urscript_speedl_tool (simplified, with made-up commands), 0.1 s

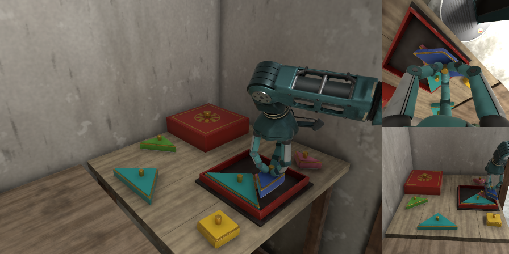R 184 385 576, -1 100 0, -62 -1 -79, 10, tips 0 -15 152, 11 7 152, -10 6 152. Base. Camera 489, -1 42 91, 100 3 0

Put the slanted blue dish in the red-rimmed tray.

speedl(in_tool([0.010, 0.002, 0.045, 0.00, 0.00, 0.00]), a=5)
rq_move(255)
set_thumb([0.000, 0.000, 0.000])
set_index([0.000, 0.000, 0.000])
set_middle([0.000, 0.000, 0.000])
set_base([0.000, 0.000, 0.00])
